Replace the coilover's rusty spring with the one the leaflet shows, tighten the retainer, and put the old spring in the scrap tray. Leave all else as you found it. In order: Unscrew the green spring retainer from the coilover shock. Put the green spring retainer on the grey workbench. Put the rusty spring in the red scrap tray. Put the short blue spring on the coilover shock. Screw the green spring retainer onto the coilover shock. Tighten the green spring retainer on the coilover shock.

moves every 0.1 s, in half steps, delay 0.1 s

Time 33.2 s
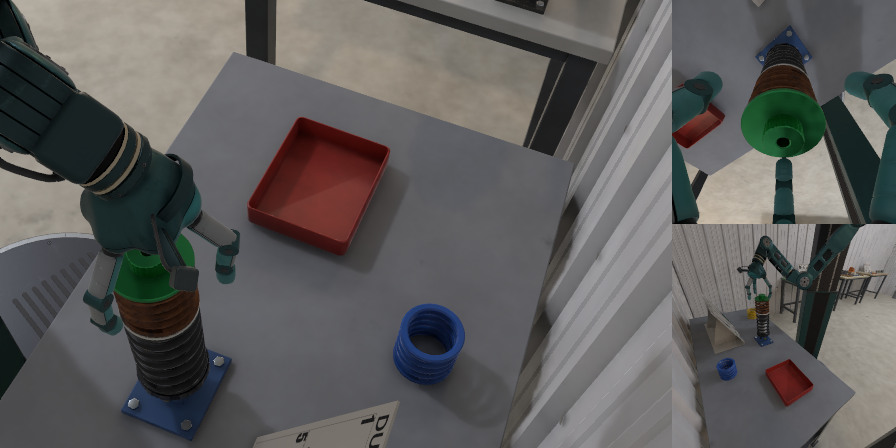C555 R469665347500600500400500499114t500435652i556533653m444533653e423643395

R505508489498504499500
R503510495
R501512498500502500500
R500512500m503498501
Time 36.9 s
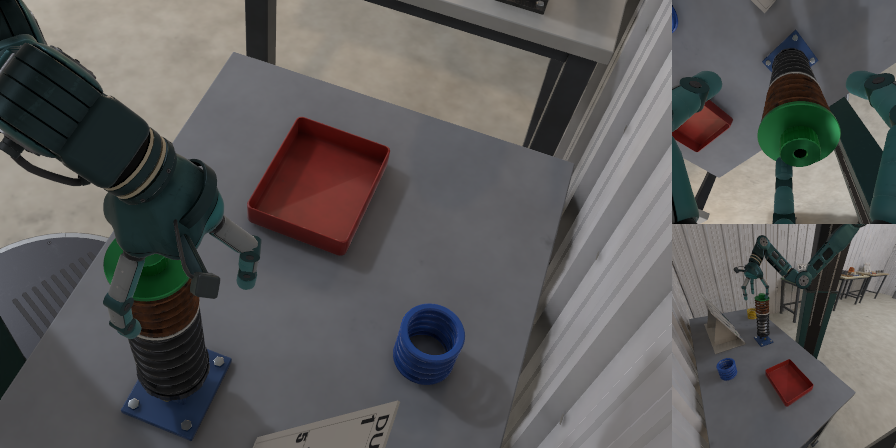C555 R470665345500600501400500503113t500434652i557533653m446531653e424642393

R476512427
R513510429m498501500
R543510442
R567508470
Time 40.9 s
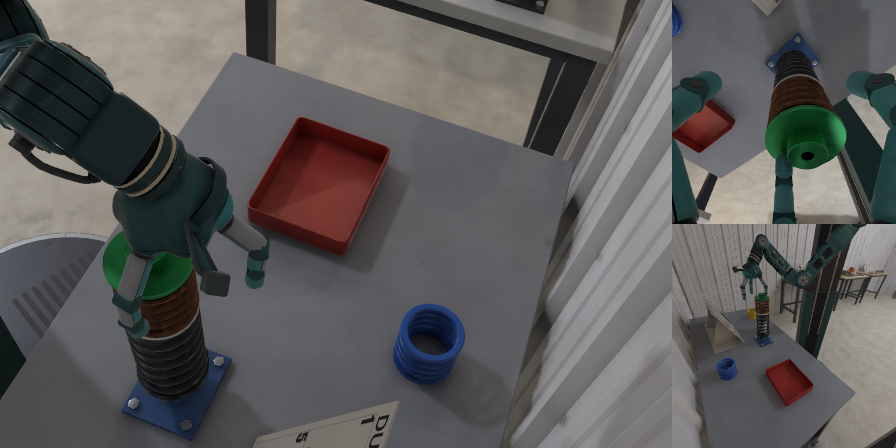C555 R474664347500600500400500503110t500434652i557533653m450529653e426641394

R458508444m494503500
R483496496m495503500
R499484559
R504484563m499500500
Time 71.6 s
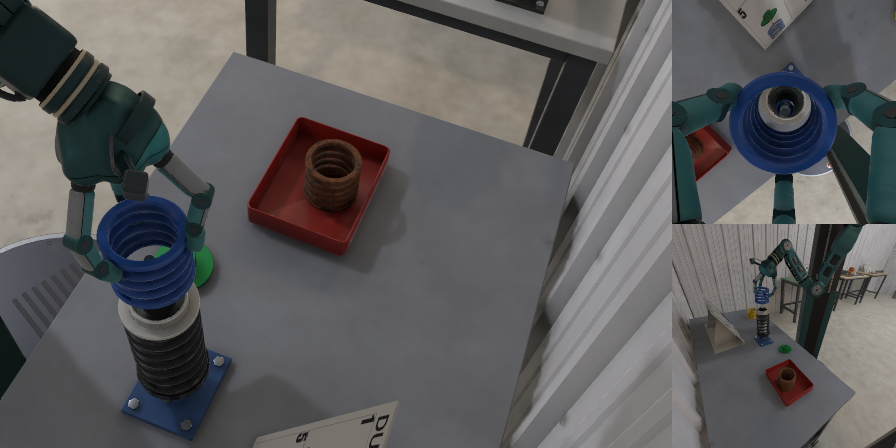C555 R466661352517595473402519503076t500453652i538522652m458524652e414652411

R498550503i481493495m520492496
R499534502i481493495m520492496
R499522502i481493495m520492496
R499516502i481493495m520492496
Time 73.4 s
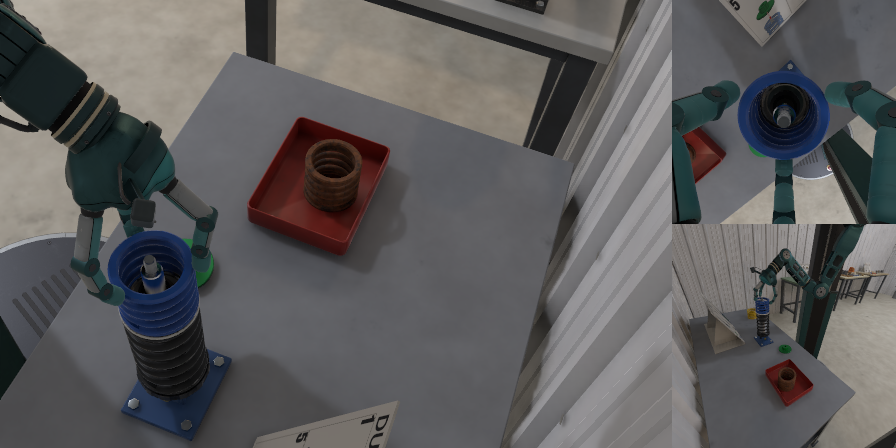C555 R466667353517595472402518503087t500448652i542524653m453527653e412654416

R498454532506500502500m497502500
R495482554506498502500t500499500m501500500
R494510575507498504500
R492534588507500504500
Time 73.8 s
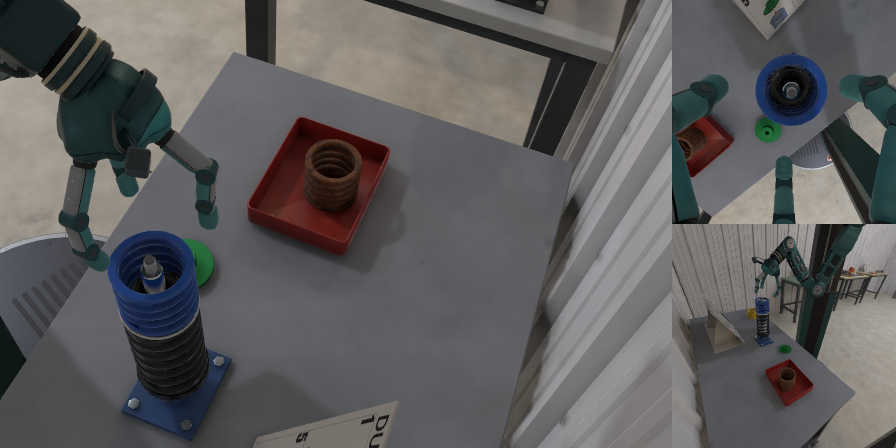C555 R466657359516595474402518502105t500440652i552530653m447531653e414653413

R494554587508500503500
R495566580508498503500
R496574572508498503500
R494580563508498503500
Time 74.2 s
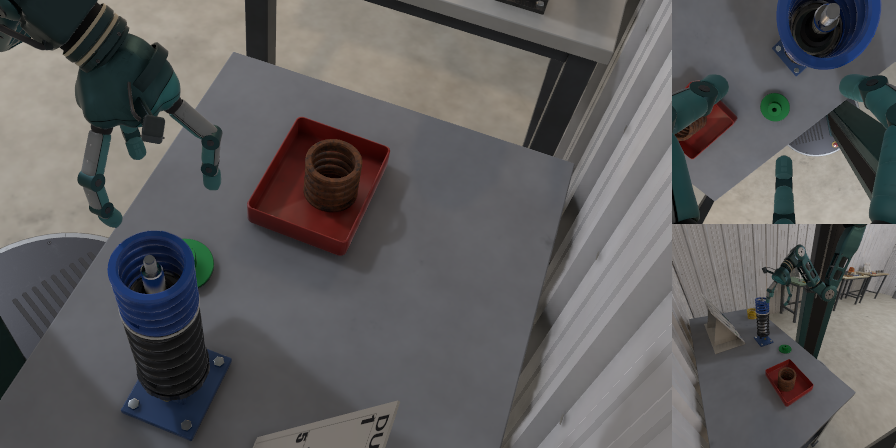C555 R464668378514597480401515503104t500440652i552530653m448530653e406657428

R495586554508500503500
R497590548508500503500
R497596541508498503500
R498598532508498503500
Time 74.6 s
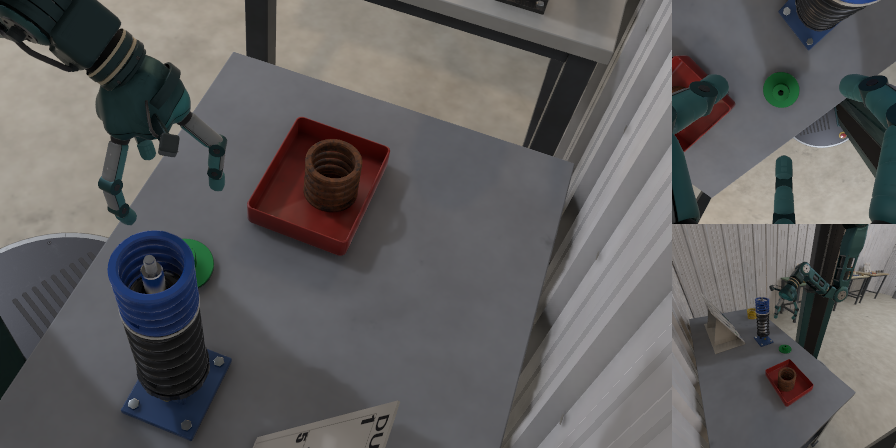C555 R463689391511598486401511503104t500440652i552530653m448530653e393657442

R498600525508498503500
R500600519508498503500
R498598513508500503500
R499590509506500502500
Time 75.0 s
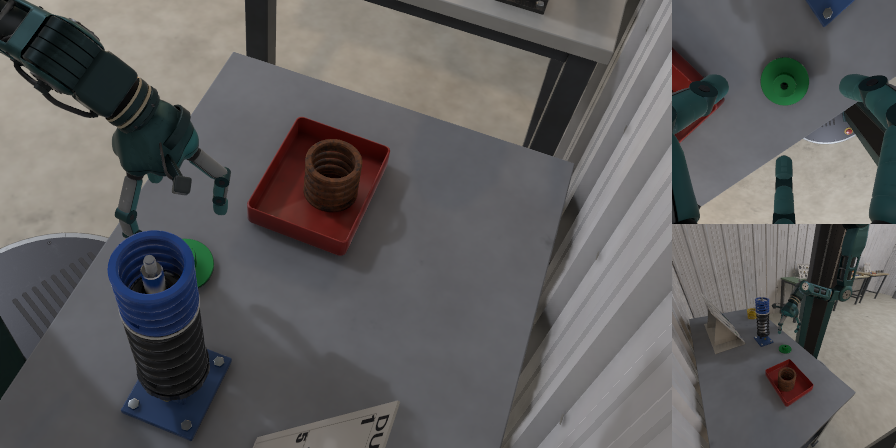C555 R463708396509599491400509502104t500440652i552530653m448530653e390656444

R499570504504500501500
R500548500503500499500
R501524498
hold
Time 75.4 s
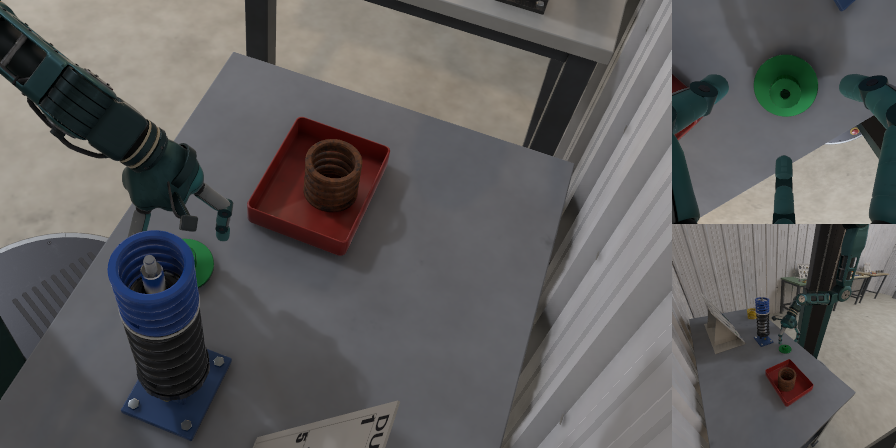C555 R463724397507600495400507503104t500440652i552530653m448530653e392656443

hold
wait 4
R502500501
hold
hold
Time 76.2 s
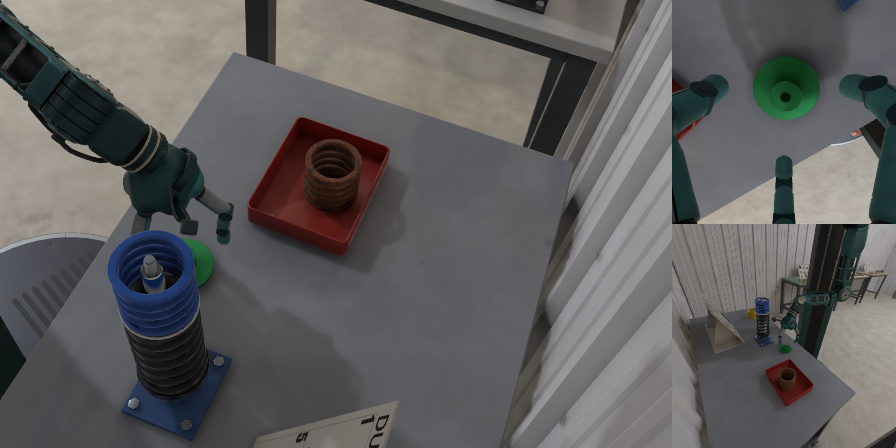C555 R463724397508600495400508503104t500440652i552530653m448530653e392656443

R500522500504500505500t500502500
R500546500508500510500t500507500i495497500m505497500
R501552498507498512500t500512500i490494500m510494500
R503548499505498508500m510494500
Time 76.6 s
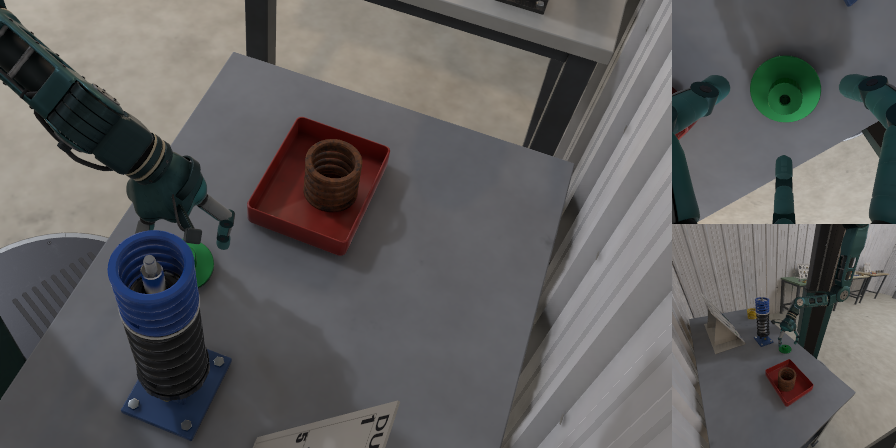C555 R463729397504600498400504503101t500442652i551530653m449530653e394657441

R502542501502500504500t500506500i490494500m510494500
R499534502t500507500i490494500m510494500
R500518500500500500500t500511500i490494500m511494500
Rt500512500i489494500m511494500
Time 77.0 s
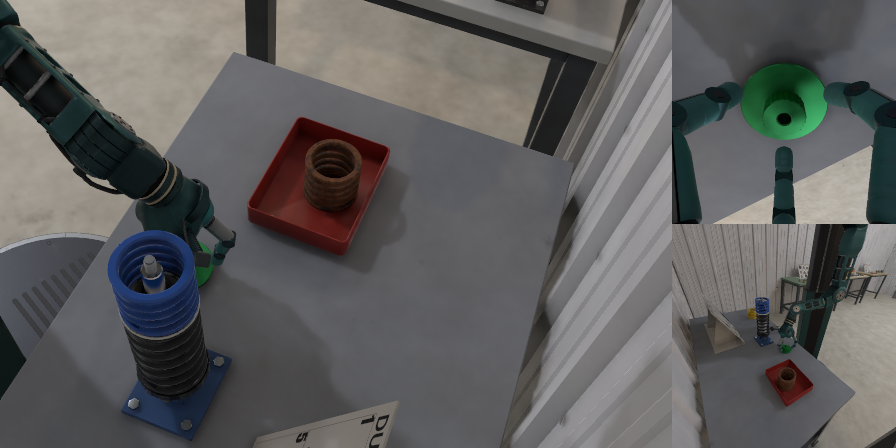C555 R463739397500600500400500502074t500453653i539522653m461522653e398657437

Rt500512500i489494500m511494500
Rt500512500i489494500m511494500
Rt500512500i489494500m510494500
Rt500505500i494497500m505497500
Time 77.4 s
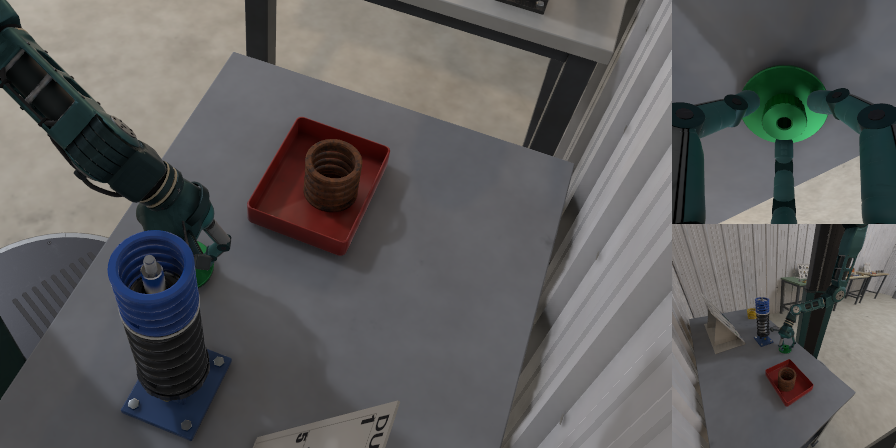C555 R463739397500600500400500502044t500469653i526515653m474515653e398657437

Rt500502500i499499499m500500499
Rt500511495i485491492m516491492
Rt500521490i473484484m528484484
Rt500522489i472484483m529483483
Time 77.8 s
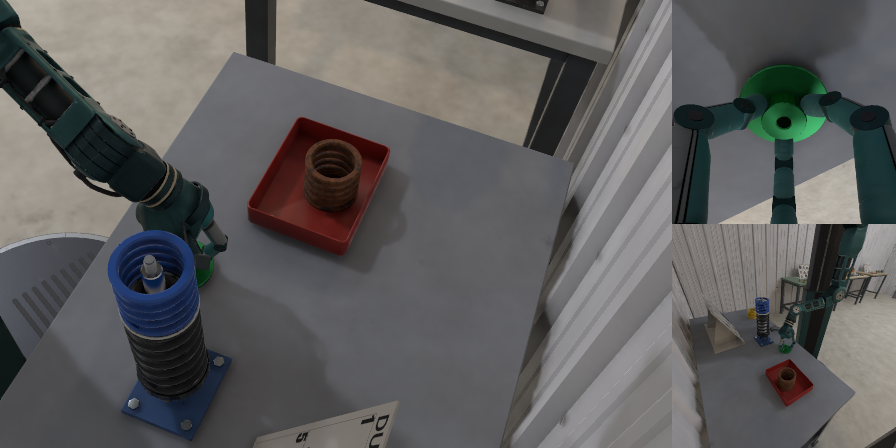C555 R463739397500600500400500502034t500475652i521512652m478513652e398657437

Rt500520491i474485485m527484485
hold
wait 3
R498468499498500496500
R497436501494498494500
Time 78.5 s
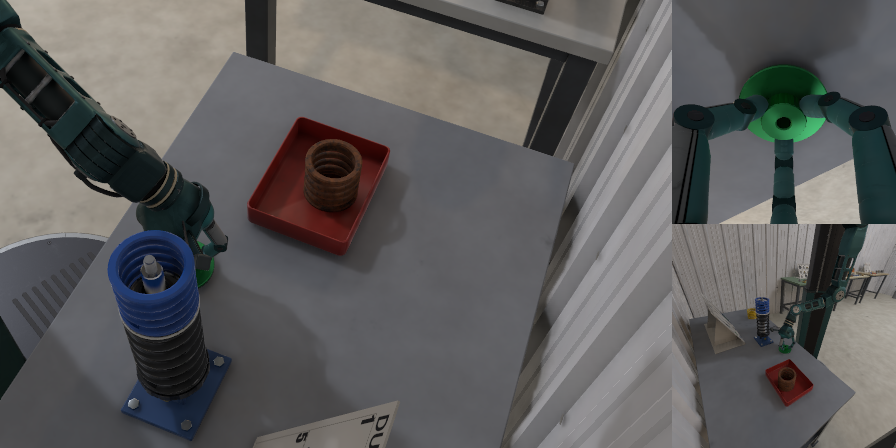C555 R463737397501600500400501502034t500475652i521512652m478513652e397657438

R496410499489498488500
R496394495485498483500t500521490i473485484m528484483
R498388489483496482500t500524488i470483481m531482480
R499390483482496484500t500527486i467481478m534480477
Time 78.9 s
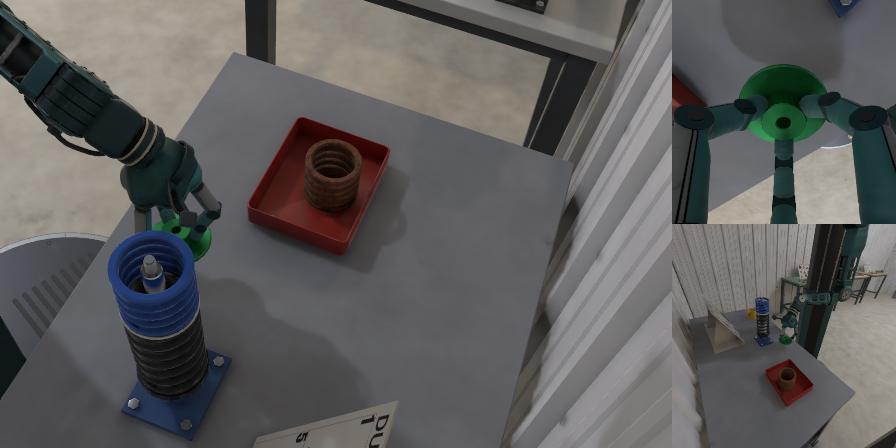C555 R463719396511599491401511500033t500475652i521512652m478513652e391656444

R501390477485496486500t500528485i466481476m535479475
R500392471488496490500
R500392467489496491500
R501394462491496492500
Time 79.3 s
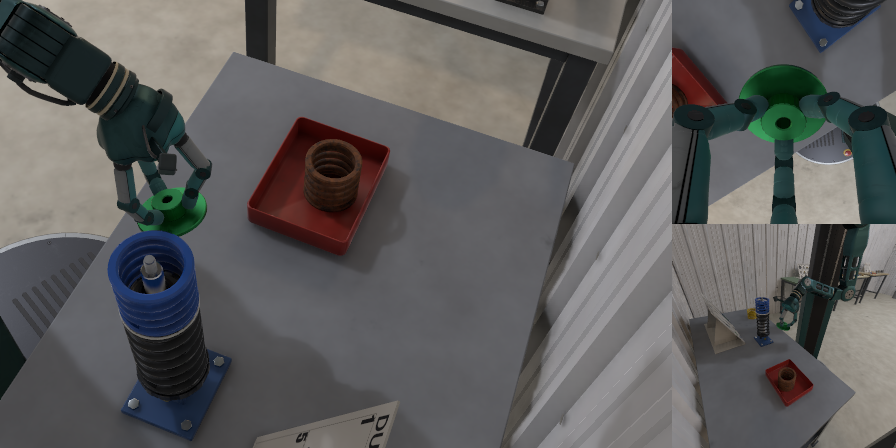C555 R463695391521596481402520495033t500476652i521512652m478513652e388655448

R501396458493496496500
R502398453
R505400448499498504500
R505404441503496507500
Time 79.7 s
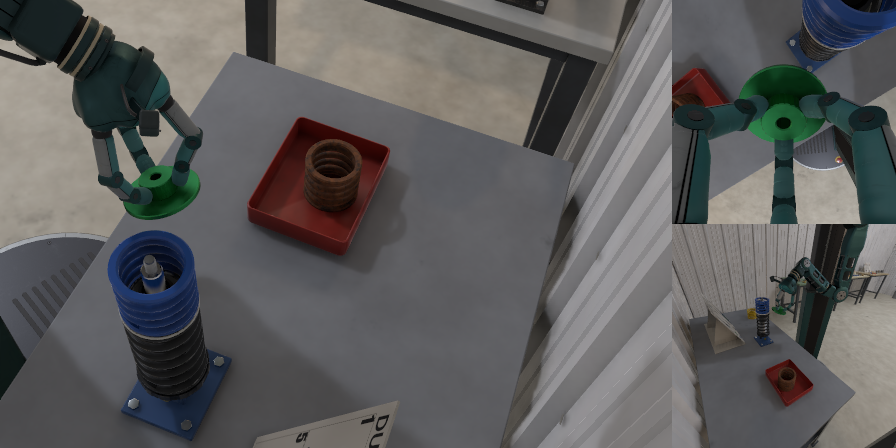C555 R463673382524594478403523492033t500476652i521512652m478513652e397657440

R507406435505496508500
R507412428507496512500
R507424421508496513500
R507442421508498513500
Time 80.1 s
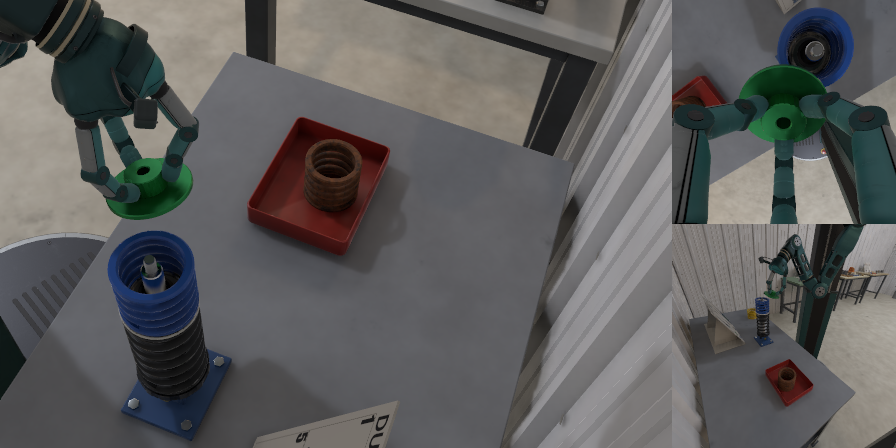C555 R464654368518597482402516489033t500476652i521512652m478513652e413654415

R506478432508498510500
R505514448506498509500
R501538472505498508500
R500542488503498507500
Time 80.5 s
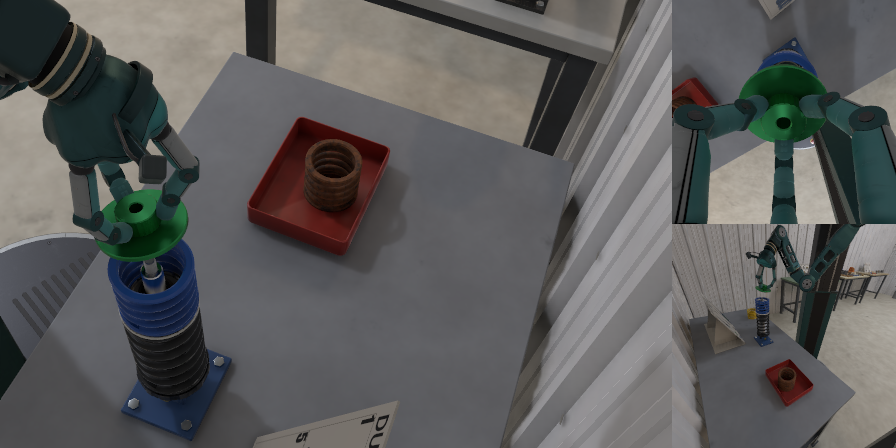C555 R465653354510599488401509488033t500476652i521512652m478513652e420646398

R501528498502500504500
hold
hold
hold
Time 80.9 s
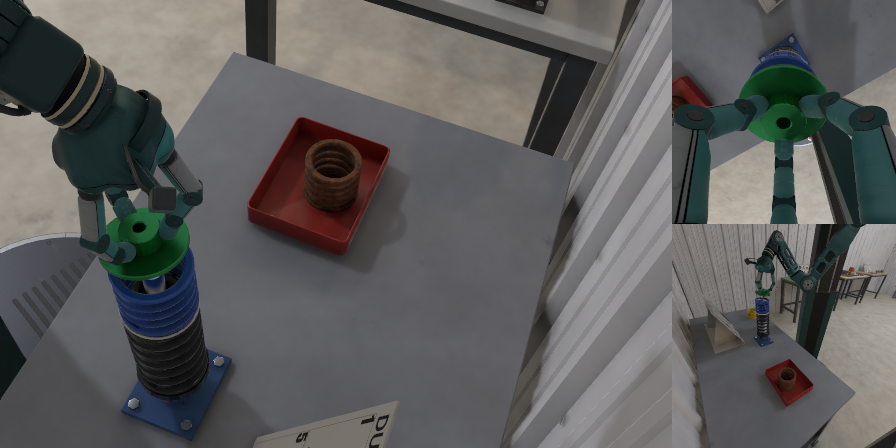C555 R465657354508599490401507488033t500476652i521512652m478513652e420647399

R499508502498500499500
R498516503i466482477m535479476
R499516502
R500512500
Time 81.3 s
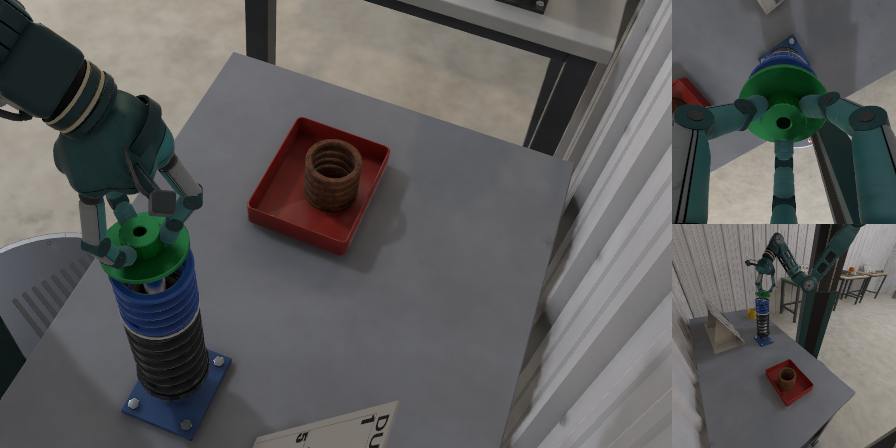C555 R465659354509599489401508488033t500476652i521512652m478513652e419647401

R500508500
R501504498i466482477m535479476
R502500497i466482477m535479476
R503500495i466482477m535479476
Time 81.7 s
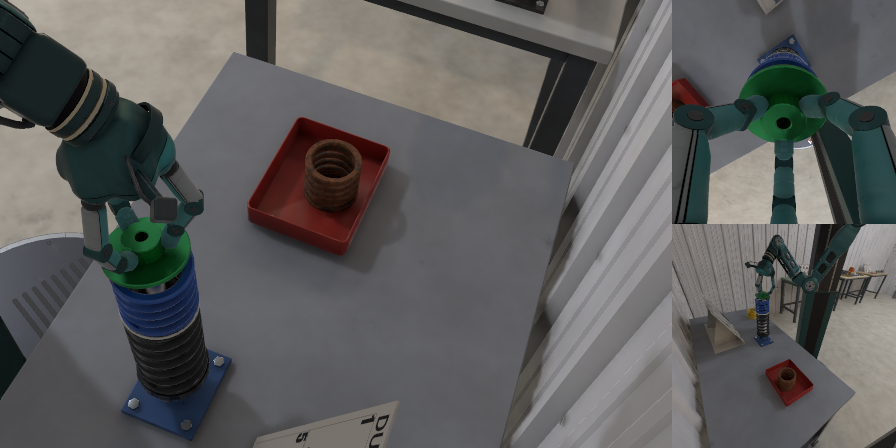C555 R465661354509599489401508488033t500476652i521512652m478513652e418648402

R506500494502500501500i466482477m535479476
R506500494503500502500i466482477m535479476
R504498493510500507500i466482477m535479476
R504498493512500510500i466482477m535479476
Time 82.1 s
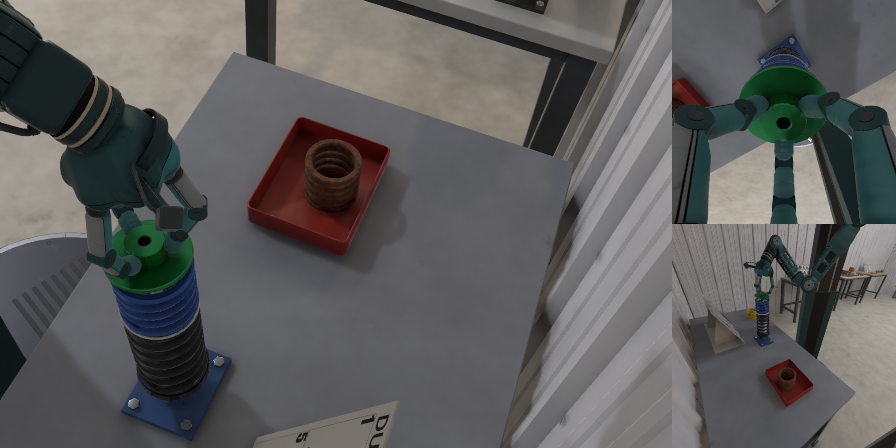C555 R466661353507599491401506489033t500476652i521512652m478513652e419647401

R506500494512500510500i466482477m535479476
R502502497509500508500i466482477m535479476
R500504500505500503500i466482477m535479476
Ri466482477m535479476
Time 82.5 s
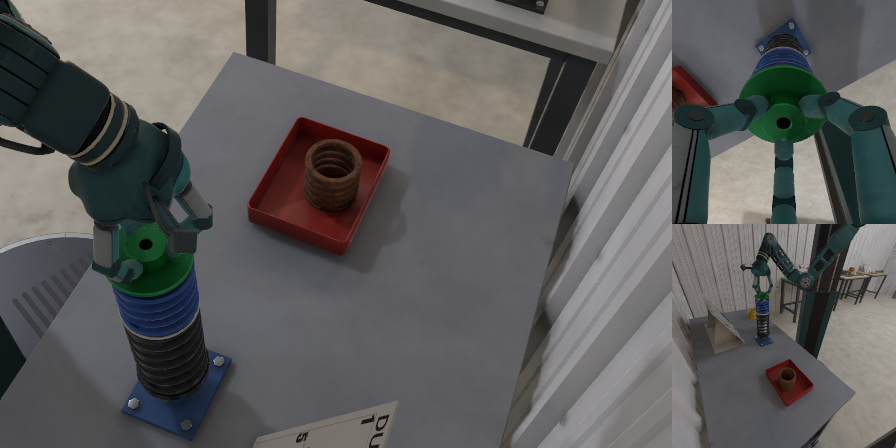C555 R466662352500600500401500489033t500476652i521512652m478513652e423644396

R499502502i466482477m535479476
Ri466482477m535479476
Ri466482477m535479476
Ri466482477m535479476
Ri466482477m535479476
R499502502i466482477m535479476
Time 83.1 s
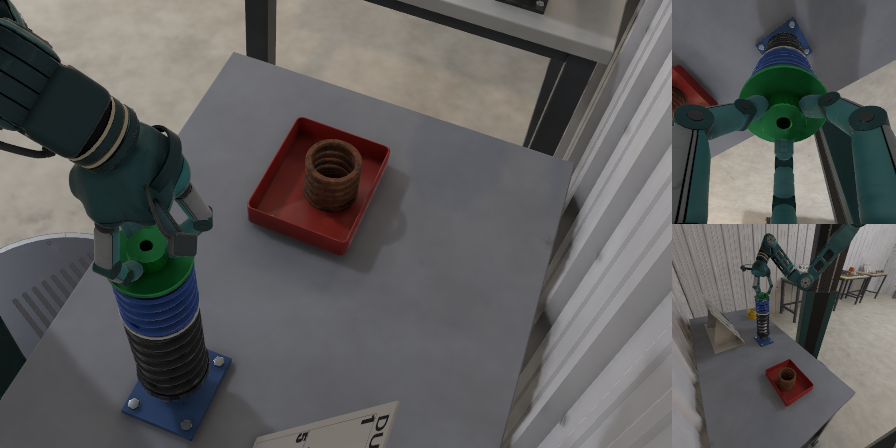C555 R466662352500600500401500489033t500476652i521512652m478513652e422644396

R499504502500504500500i466482477m535479476
R500504500500528500500i466482477m535479476
R500500500500554500500i466482477m535479476
R499500502500566500500i466483477m535479476
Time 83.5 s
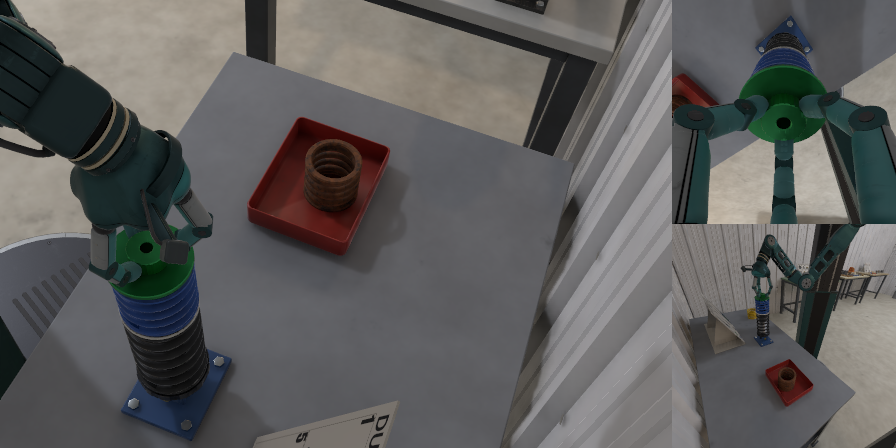C555 R466663352500600500400500503033t500476652i521512652m478513652e422645398

R499500502500568500500i466483477m535479476
R499500502500570500500i465483477m535479476
R500500500500564500500i466483477m535479476
R502500501498540499500i466483477m535479476
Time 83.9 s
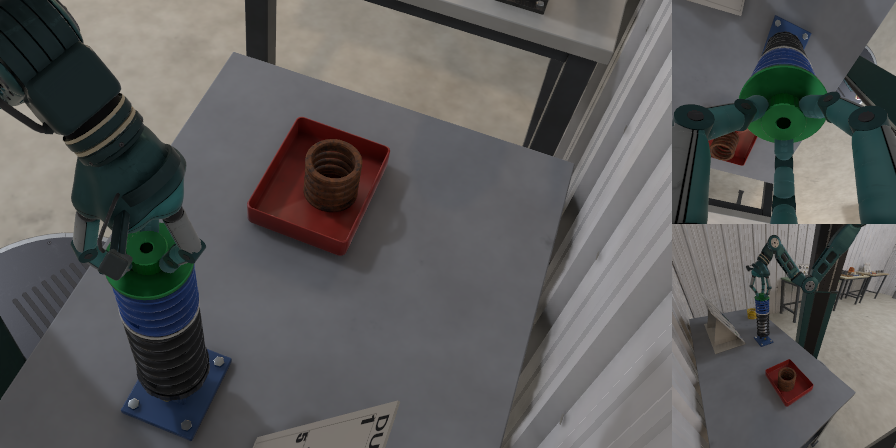C555 R466663352500600500414500551033t500476652i521512652m478513652e422647403

Ri465483477m535479476
R502500501499502502500i465483477m535479476
Ri465483477m535479476
Ri465483477m535479476
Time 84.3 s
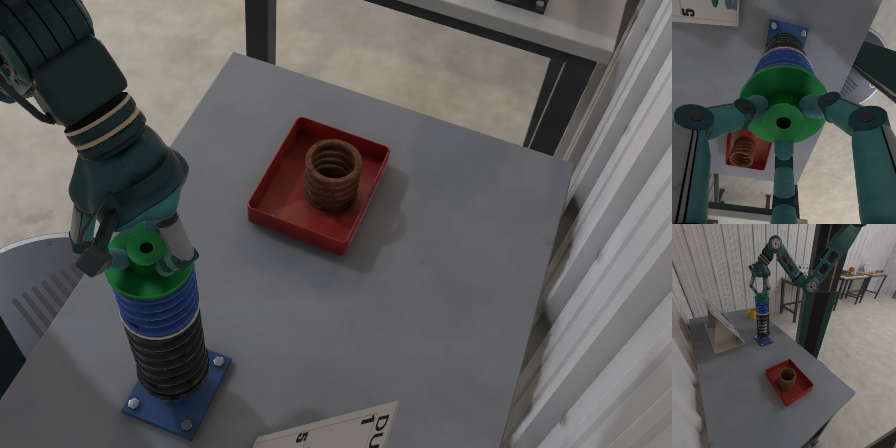C555 R466663352500600500421500561033t500476652i521512652m478513652e423648404

Rt500522490i473486485m527483484
R500498500500494500500t500508497i490495496m510494496
R500496500500488500500t500499500i501500500m500500501
R501494498500484500500t500499500m499500500
